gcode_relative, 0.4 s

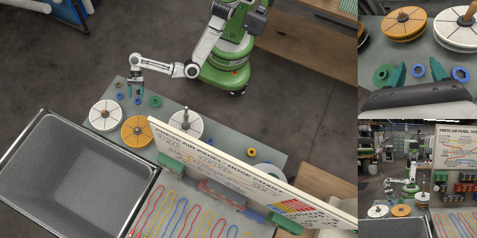R 836 -320 67, 73 30 -61, 38 -93 0, 62. Base. Camera 1382 264 1548, -33 -17 -93, -44 90 -1

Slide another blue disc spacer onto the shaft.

G91 G1 X3.9 Y5.6 Z-25.4 A0.0 B0.0 C6.2 S61.7
